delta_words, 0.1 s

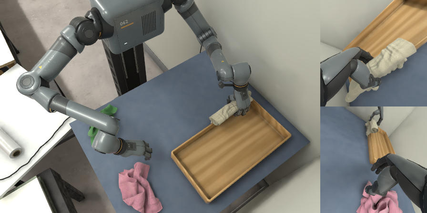R -111 1020 361, 0 100 1, 99 -1 12, 50, tips 17 14 124, 27 80 125, 6 80 124, -16 81 121. L 336 1031 590, -14 96 23, -51 -27 82, 43, tips 17 -18 124, 26 -78 125, 6 -77 125, -15 -76 121. Base. Camera 1938, -1 87 50, 100 1 0

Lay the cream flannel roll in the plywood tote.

R right 0 open 1t500500500i500501500m500500500r500500500 L up 2 tipaway 0 close 15t502478495i499514498m500507499r500504499 B506500500
